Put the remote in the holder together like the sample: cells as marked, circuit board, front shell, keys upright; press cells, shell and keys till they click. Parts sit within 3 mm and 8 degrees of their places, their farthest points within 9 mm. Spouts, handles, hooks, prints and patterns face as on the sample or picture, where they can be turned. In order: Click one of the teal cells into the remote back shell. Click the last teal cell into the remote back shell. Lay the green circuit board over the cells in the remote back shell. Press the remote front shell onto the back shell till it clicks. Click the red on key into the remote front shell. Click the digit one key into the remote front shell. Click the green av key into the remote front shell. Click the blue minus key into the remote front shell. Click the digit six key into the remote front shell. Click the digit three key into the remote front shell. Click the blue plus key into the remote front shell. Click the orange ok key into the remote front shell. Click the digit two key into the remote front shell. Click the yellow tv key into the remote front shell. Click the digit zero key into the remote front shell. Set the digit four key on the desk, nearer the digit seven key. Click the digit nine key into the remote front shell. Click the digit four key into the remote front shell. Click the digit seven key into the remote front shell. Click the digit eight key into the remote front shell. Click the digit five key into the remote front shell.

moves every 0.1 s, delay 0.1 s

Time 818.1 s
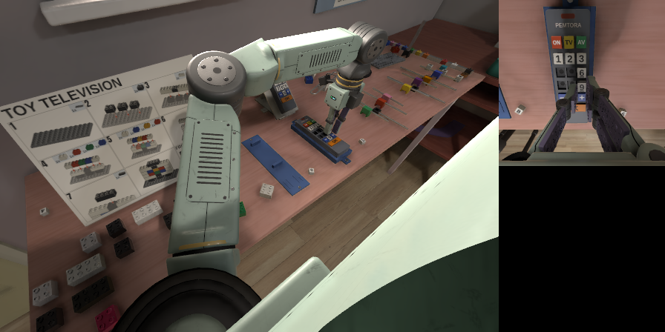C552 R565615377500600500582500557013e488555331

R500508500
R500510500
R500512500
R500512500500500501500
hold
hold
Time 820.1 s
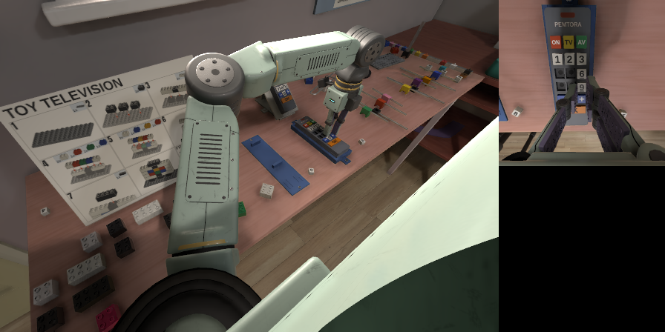C552 R565616377500600501582499558014e487555331

hold
hold
R499500500
R498497502
R498494503
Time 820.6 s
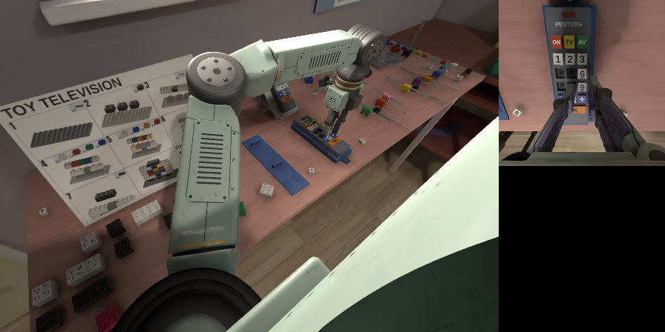C552 R565615378500600500582500558019e488555331

R499495502
R499498501
hold
R500500500500500500481
hold
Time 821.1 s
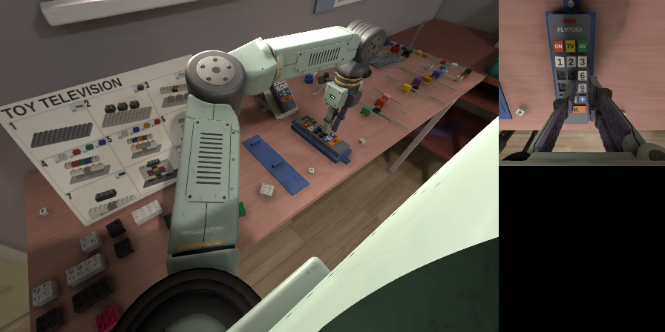C552 R565614378500600500582500558018e488555331

hold
R500500500
hold
hold
R500502500
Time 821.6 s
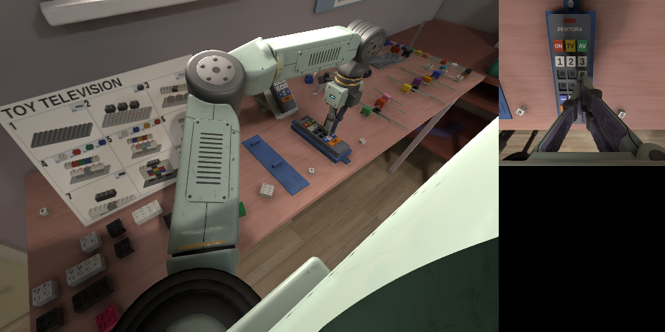C552 R565614378500600500582500558000e488555331

R500504500
R500506500
R500507500
R500507500
R500509500
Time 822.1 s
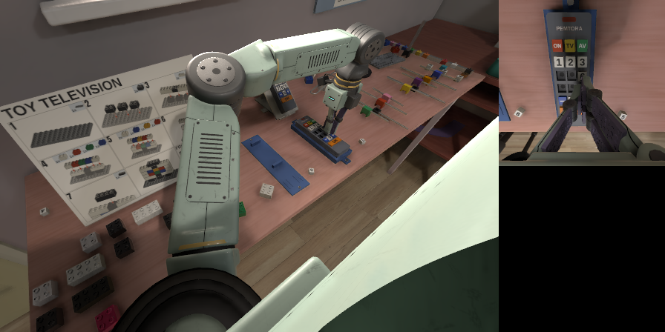C552 R565616378500600500582500558000e488556331

R500510500
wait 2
R500503500
R499496500
R497490499
R493486496500500500524
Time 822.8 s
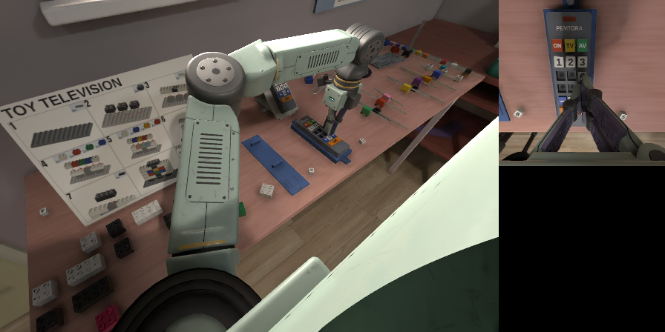C552 R564614378500600500582500558000e487555331

R480490488
R466495480
R451498473
R444500468e436504485
R442500466e435510481
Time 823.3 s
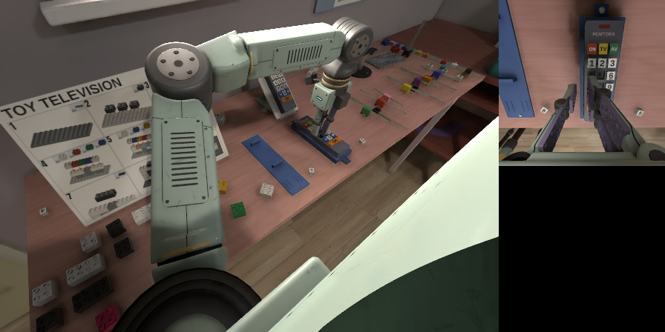C552 R545611367500600501582499558024e465551325

R440500466e437506474
R440500466
R440500465
R440500465
R440500465
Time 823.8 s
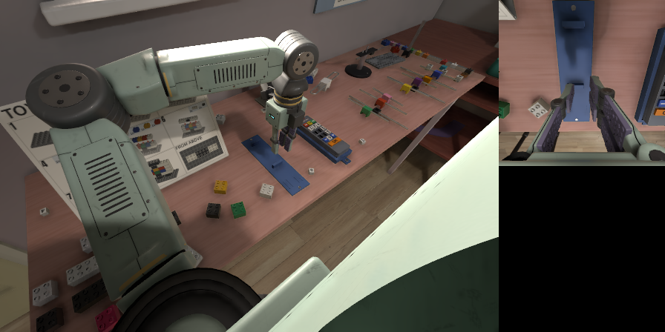C552 R514611349500600501582499558024e434552307

R441500466e452507449
R442500466e457510446
R441500466e461511441
R440500466e465509434
R441500466e473505430
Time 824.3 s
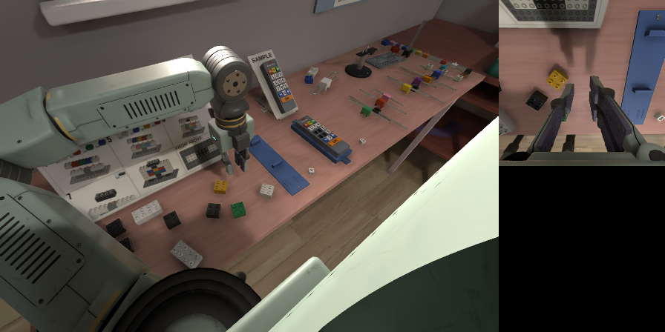C552 R483611331500600501582499558024e411557276

R440500465
R440500466
R441501467
R440500466
R440500465e504514431
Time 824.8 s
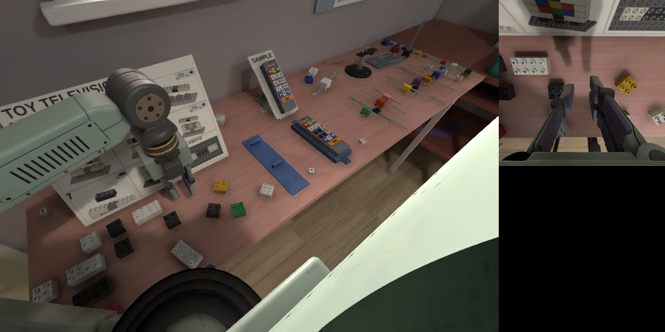C552 R452611312501600501582499558024e404564236

R441500466e513498431
R440500466e518495437
R441499468e517503448
R439500468e520496456
R436500474e517493468
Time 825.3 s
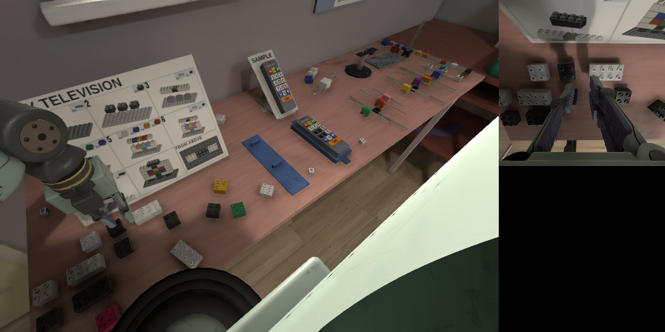C552 R424611296501600500582499558024e413565205

R436500482e509498484
R433500496
R436500511
R441500528
R448501540
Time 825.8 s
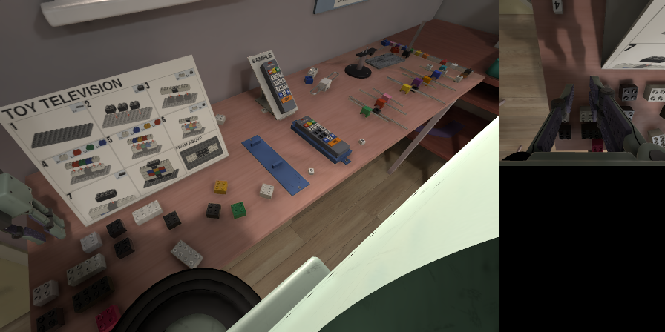C552 R388611295501600500582499558024e411565209

R456501542
R465503536
R478507523
R490510512
R497508505
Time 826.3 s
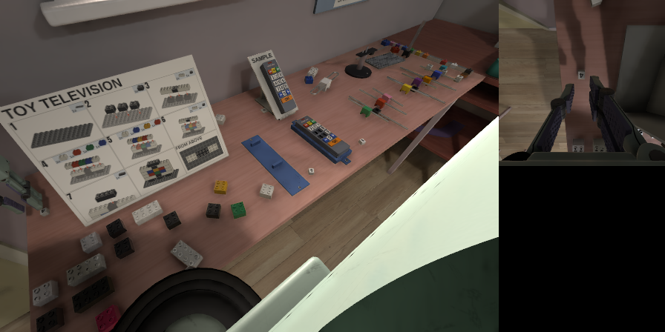C552 R372614309501600500582500558024e405566227

R499503503
hold
hold
hold
hold
R500504500
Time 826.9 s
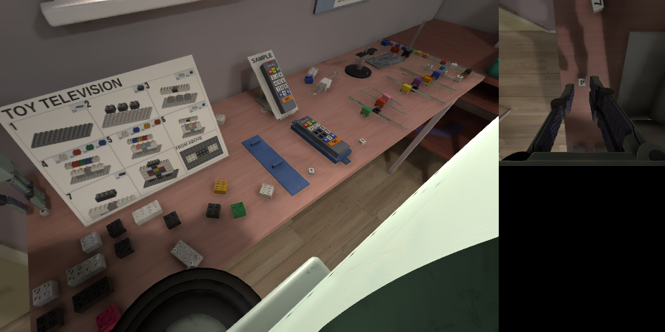C552 R372615310500600500582500558024e405566227

R500510500
R500515500
R500517501
R500514501
R500509500
